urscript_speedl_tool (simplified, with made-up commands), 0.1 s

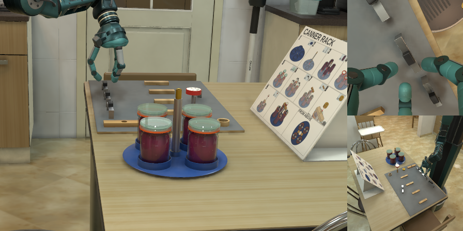R -166 417 1680, 0 100 0, -65 0 76, 34, tips 0 -20 152, 29 17 152, -19 11 153. Base. Camera 509, 2 30 95, 100 -5 0

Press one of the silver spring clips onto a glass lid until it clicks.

speedl(in_tool([0.000, 0.000, 0.000, 0.00, 0.00, 0.00]), a=5)
rq_move(200)
set_thumb([0.000, 0.000, 0.000])
set_index([0.000, 0.000, 0.000])
set_middle([0.000, 0.000, 0.000])
set_base([0.000, 0.000, 0.00])
